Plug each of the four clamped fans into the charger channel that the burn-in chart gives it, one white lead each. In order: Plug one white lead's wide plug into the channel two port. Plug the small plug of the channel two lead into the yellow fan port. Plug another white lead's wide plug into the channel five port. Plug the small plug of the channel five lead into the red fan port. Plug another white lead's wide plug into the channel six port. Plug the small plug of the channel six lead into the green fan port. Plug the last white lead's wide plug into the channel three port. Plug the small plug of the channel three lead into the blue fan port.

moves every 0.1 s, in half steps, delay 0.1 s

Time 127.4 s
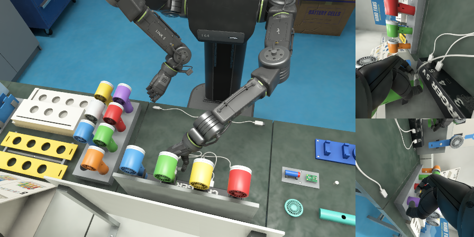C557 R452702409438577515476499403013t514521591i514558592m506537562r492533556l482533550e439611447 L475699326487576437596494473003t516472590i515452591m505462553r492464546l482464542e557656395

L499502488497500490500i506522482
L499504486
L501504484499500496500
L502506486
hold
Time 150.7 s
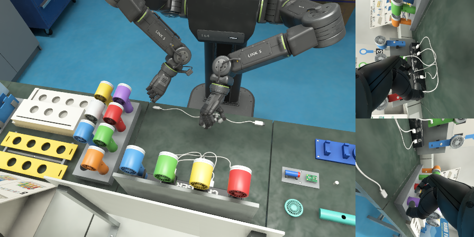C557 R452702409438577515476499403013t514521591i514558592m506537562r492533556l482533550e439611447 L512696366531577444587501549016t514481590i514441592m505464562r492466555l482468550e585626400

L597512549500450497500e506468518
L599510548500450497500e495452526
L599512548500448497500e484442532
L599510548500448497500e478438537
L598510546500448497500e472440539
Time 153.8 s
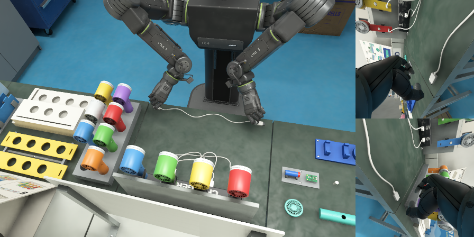C557 R452715409437577515476499403013t514521591i514558592m506537562r492533556l482533550e439623445 L553715383562576483526500596016t514481590i514441592m505464562r492466555l482468550e577619413

hold
hold
hold
hold
hold
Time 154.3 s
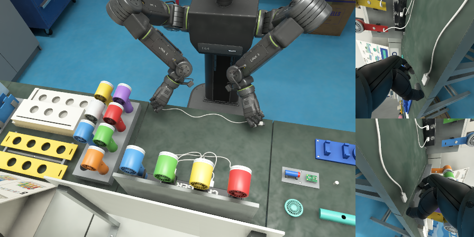C557 R452720409438577515476499403013t514521591i514558592m506537562r492533556l482533550e439629447 L553719384562576483526500596016t514481590i514441592m505464562r492466555l482468550e578624414

hold
hold
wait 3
R500510503e508502491 L504512502
R498522504e514506485 L507524502500498500500
R498530504503500500500 L507532502
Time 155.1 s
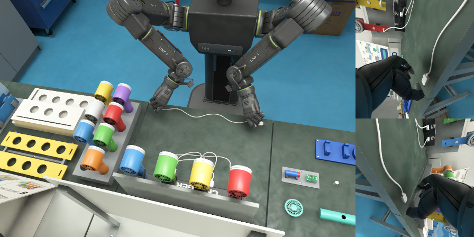C557 R452720409438577515476499403013t514521591i514558592m506537562r492533556l482533550e439629446 L553720383562576483526500596016t514481590i514441592m505464562r492466555l482468550e577624414

R500528503 L504530502
R500522503 L501524502e497522480
R500516503 L500516503
hold
R501504502 L501504502
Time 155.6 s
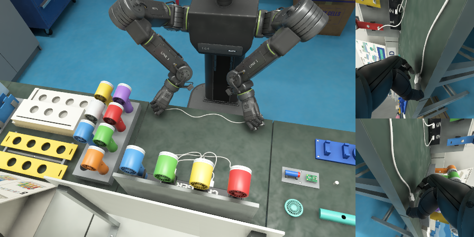C557 R451725409437576516476501403013t514521591i514558592m506537562r492533556l482533550e441631443 L554725384563576484525500597016t514481590i514441592m505464562r492466555l482468550e576629410

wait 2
R501500502
hold
Rt501505500i501495500 Lt500496500i500505500
R501502502 L500502503
R501504502i500495500e494510495 L500504503t500496500
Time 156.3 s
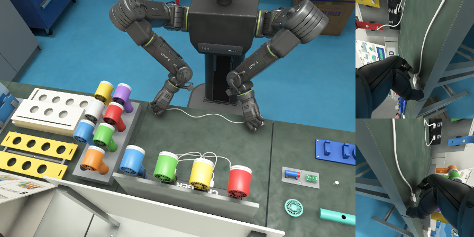C557 R451726409437576516476501403012t514522591i515557592m506537562r492533556l482533550e441632442 L554726384563576484526500597015t514480591i514442592m505464562r492466555l482468550e576629409

R501506502i500495500 L501506502t500497500i500505500
Ri500495500 L500504500i500505500
Rt500501500i501495500 Lt501498500i501505500
Rt500503500i501494500 L501504502501498502500t501497500i501505500
Lt501498500i501505500
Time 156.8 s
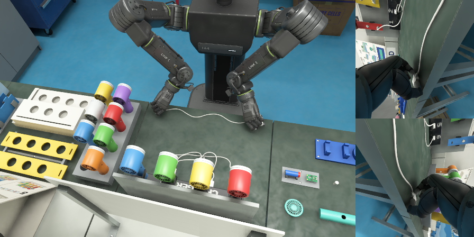C557 R452726409437576516476500403006t514526591i515552592m506537562r492533556l482533550e441633442 L554726383563576483526500597007t514476591i515447592m505464562r492466555l482468550e575630409

Rt501503500i501494500 Lt500500499i500502499
Rt501500499i501498499 L502504503500500500500t501498498i501504498m500500499r500500499l501500499
Rt501503498i501495497m500500499r500500499l500500499 Lt501495497i501507496m500500497r500500497l501500498
Rt501505497i502493496m500500497r500500497l501500498 Lt501494498
Rt501508496i502490495 Lt501492497i502508496m500500497l501500498
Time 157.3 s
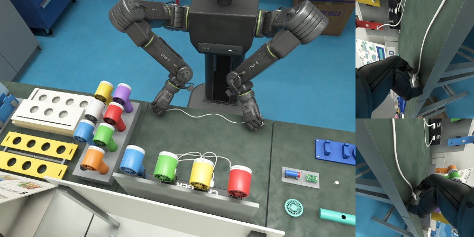C557 R452726409437576516476500403004t514528590i515551592m506537562r492533556l482533550e441633442 L554727383562577484525500597006t514475590i515448591m505464561r492466554l482468549e576630409

Rt502515491i503484491m500500497l501500498 Lt502485493i503515492m500500497r500500498l500500498
R500502503t504523485i505478484m500500497r500500498l500500498 L500500503t503477487i505522485r500500498
R500494503r500500498 L500494503t503477486m500500497r500500498l500500498
R502484503500496500500t504523484i505477483m500500497r500500498l500500498e503486510 L500484503500504500500t503476485i505523484r500500498l501499498
R508468504500484500500r500500498e502470526 L494466505500516500500i505523483m500500497r500500498e515472524
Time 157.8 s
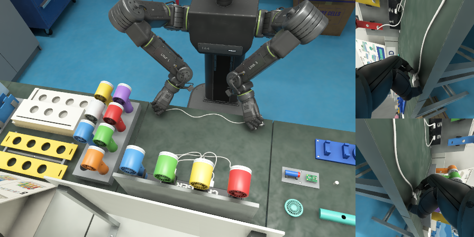C557 R452726409438576516476500403002t515528590i515550591m506537558r492533552l482533547e440633442 L554726384562577484525500597005t514474590i515449591m505464557r492466551l482467546e576630409

R516452501500470500500t502521486i504480486m500500497r500500498l500501498e495458544 L486450508500532500500t503479487i504520486r500500498l500499498e526458538
R522444496500458500500t501516490i503484490r500500498e485456556 L475444507500544500500t502483490i503516489m500500498r500499498
R520442487500452500500t500512493i502488493m500500498r500500498l500501498 L464446499500548500500t501488494i502512493m500500498r500499498l500500498
R516446465500450500500t501514491i502486491m500501498r500501498 L447456480500550500500t502486492i503515491m500499498l500499499e536482521
R509454446500450500500t502516490i503484489e449498551 L431464459500550500500t502483490i503517489m500499499r499499499e542508496
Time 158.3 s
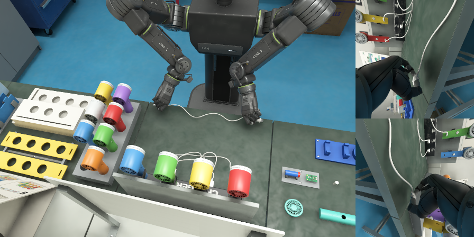C557 R454718408436576503495501400002t515528591i516549592m506537554r492533549l482534544e439625451 L551718384558577472544500590005t515474591i516449592m505464554r492465548l482466543e581623416

R504458429500450500500t503518489i502482487l500501499e431522542 L420472448500552500500t502480488i504519487e545532473
R502460423499450498500t504520487i503480485r499501499e418544537 L415476441500552500500t503478486i505520485m500499500l500499500e549550463
R502460420497450500500t504523484i505478482e419556532 L414476440498552501500t503476485i505522483r500499499e547558457
R501460422497450500500t504524483i506477482r499501500e422562526 L414476440498550501500t503475484i505523482e543564457
R500460420497450500500r500501500e433564521 L416476438498550501500e536566458
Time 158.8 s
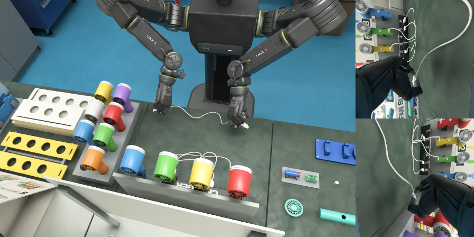C557 R456709394438577482530501405002t515528590i515549592m506538553r492535547l482535543e427629460 L534712374545577454573499569006t515474591i515449592m505462552r491464547l482465543e589627412

R498460418497450500500e442562516 L416476438498552501500t503475483e527566459
R498462418499450498500e453558508 L417478437500552503500
R500462420499450498500e464554499 L417478437500552503500
R500462420499450498500e474548492 L416478438500552503500e485534476
R498462421499450498500e482544483 L416478438500552503500e476532475
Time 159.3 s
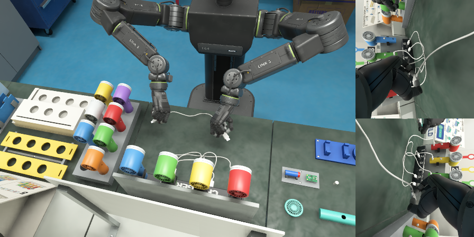C557 R456702377448577462561501420002t515528591i515549592m506538553r492535547l482535543e416640462 L517707361526577441592499540005t515474591i515449592m505462552r491464547l482465543e592638405

R498462418499450498500e492538476 L419482436500552503500e471534475
R497464417499450498500 L425490434500552503500e465538474
R493476415499450498500 L441508432500552503500e471554469
R489490413496450498500 L457526430498550504500e478572464
R486502412496450498500 L469542426498548504500
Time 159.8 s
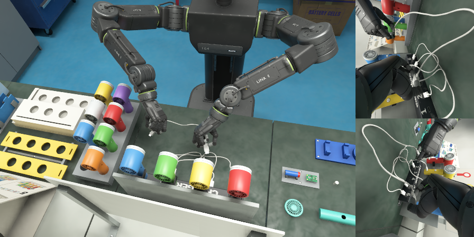C557 R456695360464577447584502446002t516528591i515549592m506538553r492535547l482535543e415646458 L500705348504577437600498505005t515474591i515449592m505462552r491464547l482465543e586644401

R484512412496452498500 L476554425498544504500
R481518419499462498500 L482562433498534504500
R484524426499474498500 L488564444
R488522441497486500500 L493558458
R492518456 L495544471
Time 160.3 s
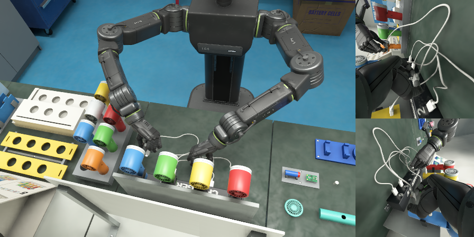C557 R453697342482577439596501473002t516528591i515549592m506538553r492535547l482535543e418661445 L493715334486577438597500477005t515474591i515449592m505462552r491464547l482465543e583665393

R493512475 L498528484
Lt503477484i505522483
Rt501521486i505481485r500501499 Lt502479488i504520487m500500499l500500499
Rt500516489i504484489m500501499l500501499 Lt501484491i503516490r500499499
Rt499512493i502488493 Lt501486493i503514492
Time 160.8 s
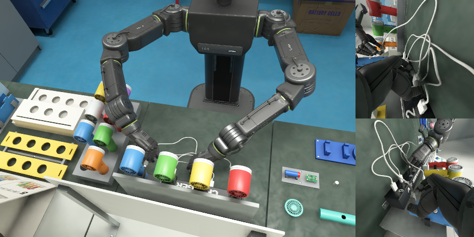C557 R451700336484577438597500475003t516528591i515549592m506538553r492536547l482535543e422665440 L493721329484577438597500476005t515474591i515449592m505462552r491464547l482465543e581672392

hold
Lm500500501l500500501
hold
hold
Rt504511494i495490493m500499501l500499501
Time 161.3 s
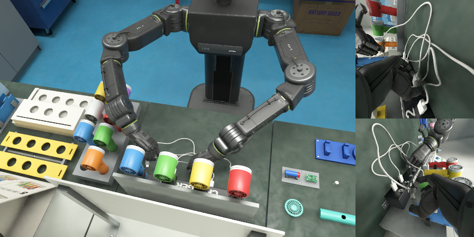C557 R451700336484577438597500475002t512529590i522547592m506539552r492536546l481536542e422665440 L493721329484577438597500476006t515474591i515449592m505462552r492463546l481465542e580672392

Lr500501501
Rt505512494 L502498503
hold
Rt506512493i496489492
hold
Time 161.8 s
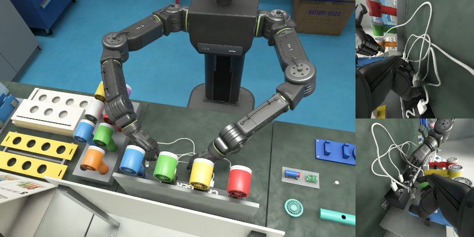C557 R451700336484577438597500475002t512528590i522547592m506538553r492536546l481535543e422665440 L493721330484577438597500476006t515474591i515449592m505462552r492464547l481465543e581672392

hold
Ri502489493
hold
hold
hold
